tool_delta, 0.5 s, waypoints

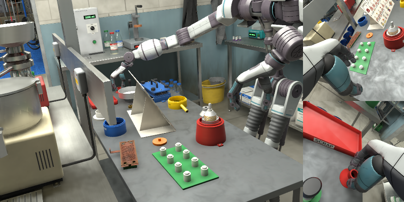R -317 679 2276, 0 100 0, -99 0 -15, 25, tips 21 31 153, 34 74 155, 9 78 154. L 315 412 1020, -1 100 0, 90 1 -44, 69, tips 21 -13 153, 34 -102 155, 9 -103 155. Base. Camera 716, -3 34 94, 100 9 0

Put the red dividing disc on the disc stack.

R500500473500500500482t501510498i500497499m500495499 L500500500500500500501t500500501i500500500m500500500 B500500500
